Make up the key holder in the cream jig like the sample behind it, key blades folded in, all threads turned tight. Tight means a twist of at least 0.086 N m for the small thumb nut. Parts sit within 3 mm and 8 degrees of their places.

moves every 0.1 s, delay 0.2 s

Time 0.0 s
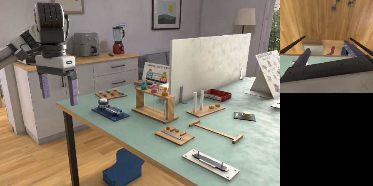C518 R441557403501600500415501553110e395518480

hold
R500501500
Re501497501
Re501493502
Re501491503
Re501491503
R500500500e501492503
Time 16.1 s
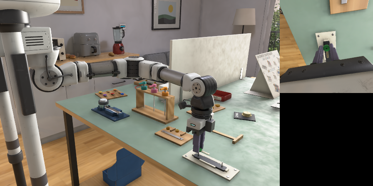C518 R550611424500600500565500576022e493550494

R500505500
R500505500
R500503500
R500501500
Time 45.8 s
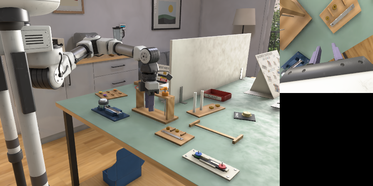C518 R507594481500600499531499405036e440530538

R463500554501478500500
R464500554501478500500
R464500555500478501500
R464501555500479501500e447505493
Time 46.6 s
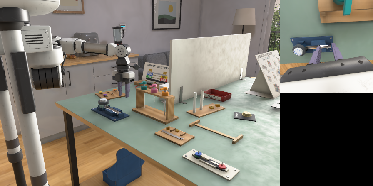C518 R477594529500600499582499443036e389530539

R468500557500478501500
R468501557500478501500
R468502557501479501500
R468502558501479500500
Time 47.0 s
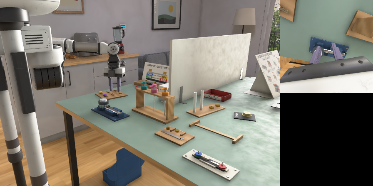C518 R463594553500600499596500473036e375531534

R469503558500478500500
R470505558500478500500e500510502
R471506558501478501500
R472509558501478501500
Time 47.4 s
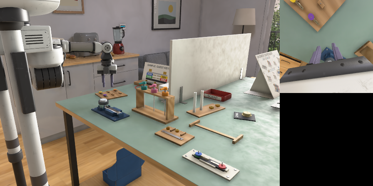C518 R450595578501600499600499504036e371532533

R473511558501479501500
R474515556501479500500
R480520547501481500500
R486524535501485500500
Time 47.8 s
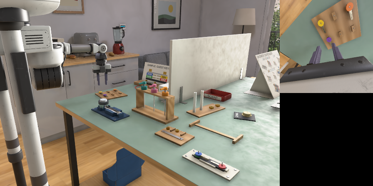C518 R438599603500600499593500536036e375536536

R493522519501491501500
R498516508501496501500
R501509502
hold
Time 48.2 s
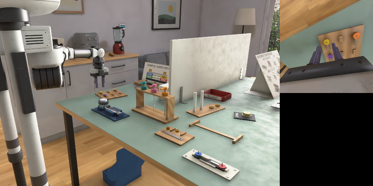C518 R432607615500600500585500553036e383542539

hold
hold
hold
R500504500500501500500
R500509500
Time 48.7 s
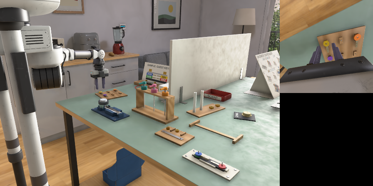C518 R432609616500600500585500553036e383543539

R500514500499502500500
R500515500
R500512500500501500500
R500507500501500500464
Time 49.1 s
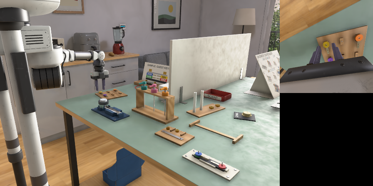C518 R432612616500600500586500552036e383545540

R500503500
hold
hold
hold
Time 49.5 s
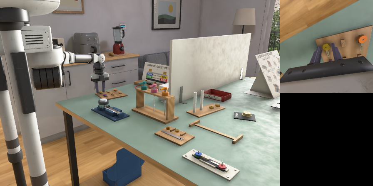C518 R432616616500600500586500551026e383547540

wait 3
R500493500
R501484499500501500500
R504472491500505500500
R509465480500510500500
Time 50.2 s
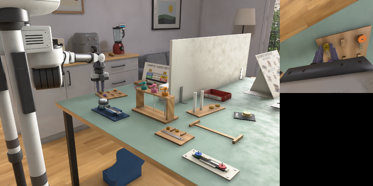C518 R432614616500600500586500551022e383547540

R517467464499515499500
R524473451499519499500
R527481444499521500500
R528486442499522500500
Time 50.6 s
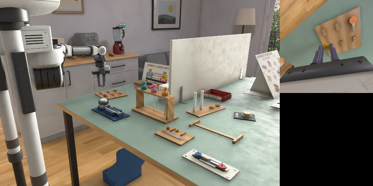C518 R437601605500600500593500536022e378539537

R529491441499522500500
R530493441499522500500e494496496
R531495441499522499500
R532497442499522499500
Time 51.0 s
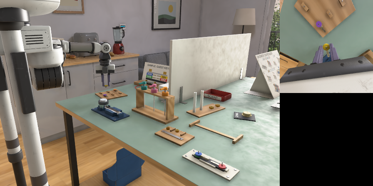C518 R449595580500600501600500505022e371532533

R533498442500522500500
R533499442500521500500
R533499442499521500500
R534499443499522500500
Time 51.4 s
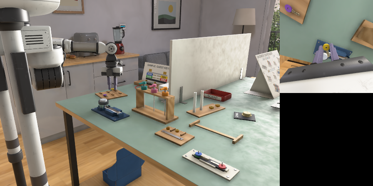C518 R462594555500600501596501473022e373531533

R534500443499522500500
R535500444499521499500
R535500444499521499500e542502512
R535500445500521500500e550502511
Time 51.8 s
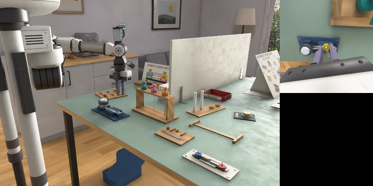C518 R476594530499600500583501444022e384529538

R536500445500522500500
R536500445499522500500
R537500446499521499500
R537500446500521499500
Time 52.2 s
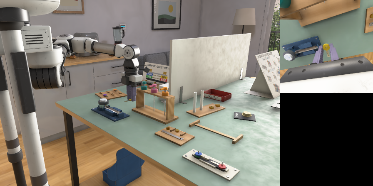C518 R491594506500600500561501421022e405529542

R538500446500521500500
R538500447500521500500
R539500447499521500500
R539500447499522499500e561507476
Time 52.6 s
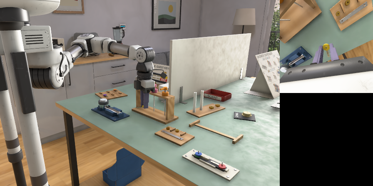C518 R506594483499600500534500406022e432529540

R539501448500522499500e559508471
R540501449500521499500
R541501449500521500500
R541502449500521500500
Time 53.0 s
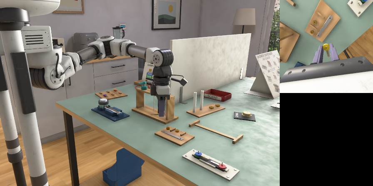C518 R523594460500600500502500400022e459531529

R541503449499522499500
R542505450499522499500
R543506451500521499500
R543508451500521500500
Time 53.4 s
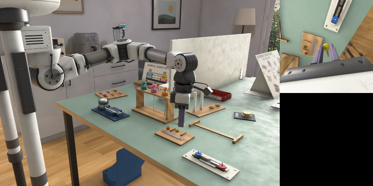C518 R540595438499600500470500405022e480533511

R543512452500521500500
R541516455499521499500
R534521463499519499500
R526525474500515499500
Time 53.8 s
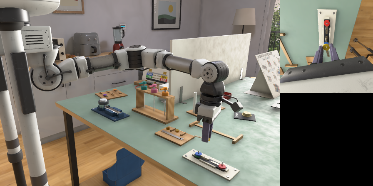C518 R558599416499600500442499418022e495538486

R515522487500509499500
R506516497500504499500
R502509502
hold
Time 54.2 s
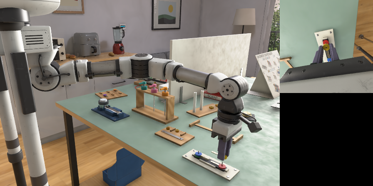C518 R566608406499600500428500431022e501545469

hold
hold
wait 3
R499502500
R498504500
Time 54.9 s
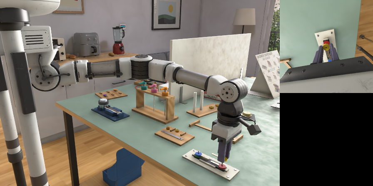C518 R567609407500600500428500431022e501546469

R499506500
R500506500
R500505500
R500505500
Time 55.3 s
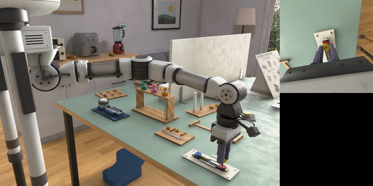C518 R566611407500600500428500431022e501546469

R500505500
R500505500
R500503500
hold
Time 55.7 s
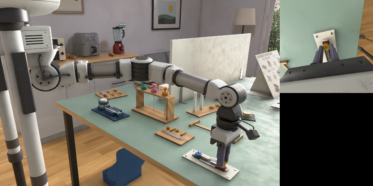C518 R566613407500600500428500431022e501547469

hold
R500502500
R500504500
R500504500
R500502500500500500514
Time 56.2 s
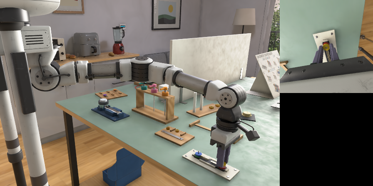C518 R566614407500600500428500431022e501548469

hold
hold
hold
hold
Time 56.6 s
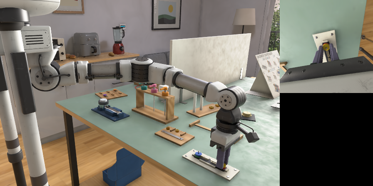C518 R566615407500600500428500431022e501549469

hold
hold
hold
R500491500
R499481502500500500492
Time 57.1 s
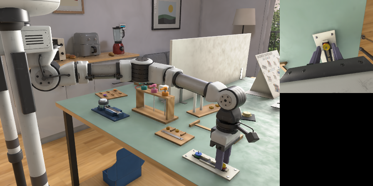C518 R566615407500600500428500431036e501549469

R494475511
R487475522
R479478536
R473484546
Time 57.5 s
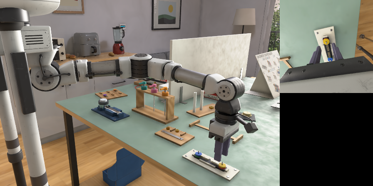C518 R565607410500600500428500431036e500545472

R470489552
R469493553
R469495554499499500500e468498553
R469497554
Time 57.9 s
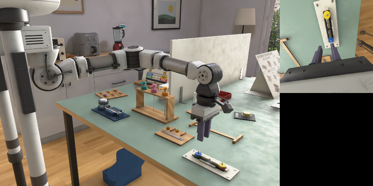C518 R553601429500600500428501431028e493539493

R469501554
R470504552
R474510544
R480514533
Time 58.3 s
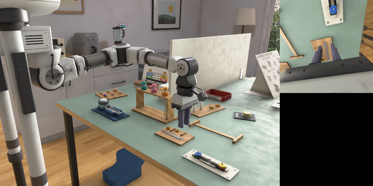C518 R541601452501600500428500430028e478538515

R489516519
R496513507
R500507501
R500503500
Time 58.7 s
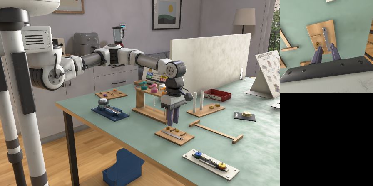C518 R534606465500600500428500430028e466540525

hold
hold
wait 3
R500506499
R499513498
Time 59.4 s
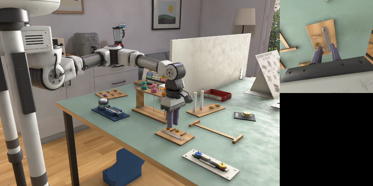C518 R534608465500600500428500430028e466541525

R498520497500501500500
R499523497
R500519498
R500512499
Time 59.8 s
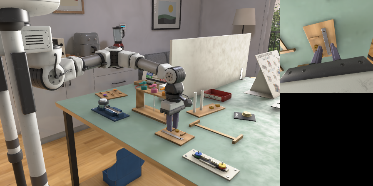C518 R533612464500600500428500430028e467543525

hold
R500501500
hold
hold
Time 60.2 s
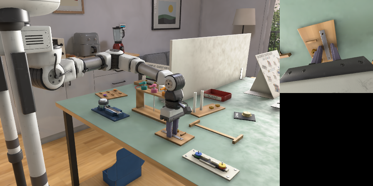C518 R533618463500600500428500431028e467546525

hold
R500499500500500500472
hold
hold
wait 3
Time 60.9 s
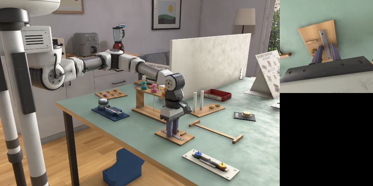C518 R533618463500600500428500431028e467546525

hold
hold
R500490500
R501479499
R506472490
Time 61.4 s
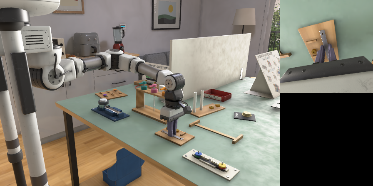C518 R533618463500600500428500431013e467546525

R512472477
R521477462
R527483451500501500500
R531489445
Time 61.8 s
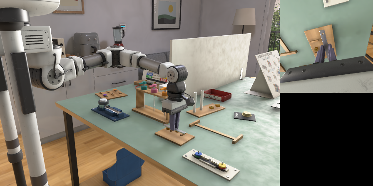C518 R536608459500600500428500431013e470541522

R531494443500501500500
R531499443
R530503445
R525509454
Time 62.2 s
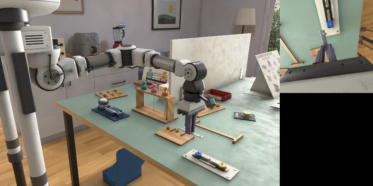C518 R548602436499600500427500432013e487539503

R519515466
R511517482
R504515493
R500509500
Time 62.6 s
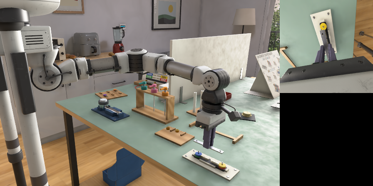C518 R558605416499600500427499432013e497542483

hold
hold
hold
hold
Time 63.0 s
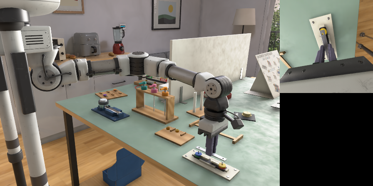C518 R559609415500600499427500432013e498544482

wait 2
R500502500500501500500
R500505500
R500506500
R500506500
R500505500
R500505500
